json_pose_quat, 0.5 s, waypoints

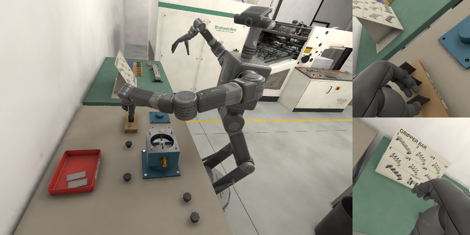R 333 -386 365, 0 0 -100, 100 0 0, 96, tips 15 -12 123, 21 106 124, 4 106 125, -13 107 122, -28 104 102. L 584 108 79, 0 0 -100, -21 98 0, 15, tips 15 -32 124, 24 -62 126, 6 -62 125, -10 -40 66, -21 -39 60. Base. Camera 373 945 641, -5 -84 -54, -99 -2 13
{"right": {"position": [0.333, -0.386, 0.365], "rotation": [0.001, -0.707, -0.707, 0.001], "gripper": 0.096, "thumb": [0.015, -0.012, 0.123], "index": [0.021, 0.106, 0.124], "middle": [0.004, 0.106, 0.125], "ring": [-0.013, 0.107, 0.122], "little": [-0.028, 0.104, 0.102]}, "left": {"position": [0.584, 0.108, 0.079], "rotation": [0.001, -0.107, 0.994, -0.001], "gripper": 0.015, "thumb": [0.015, -0.032, 0.124], "index": [0.024, -0.062, 0.126], "middle": [0.006, -0.062, 0.125], "ring": [-0.010, -0.040, 0.066], "little": [-0.021, -0.039, 0.060]}, "base": [0.000, 0.000, 0.000]}

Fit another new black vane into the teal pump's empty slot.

{"left": {"position": [0.583, 0.107, 0.077], "gripper": 0.000, "thumb": [0.015, -0.041, 0.124], "index": [0.024, -0.051, 0.126], "middle": [0.006, -0.052, 0.125], "ring": [-0.010, -0.041, 0.065]}}
